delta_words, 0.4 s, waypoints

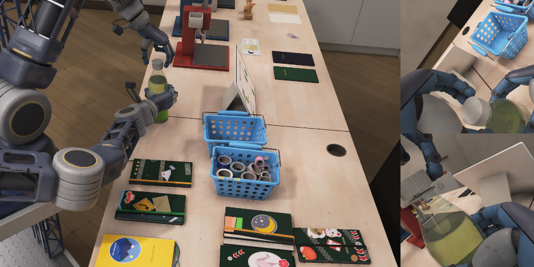R -79 726 1155, -24 17 96, 97 0 24, 52, tips 11 8 104, 18 72 105, 4 73 105, -10 75 102. L -84 635 1157, 0 100 0, -100 0 5, 44, tips 12 -11 104, 20 -67 105, 5 -68 105, -8 -34 55. Camera 839, 4 61 79, 100 -7 0

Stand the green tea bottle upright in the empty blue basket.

R left 1 down 1 tipaway 0 close 15t504537490i499479497m500489499r500494500 L right 0 close 11t500495500i500505500m500506500r500500499
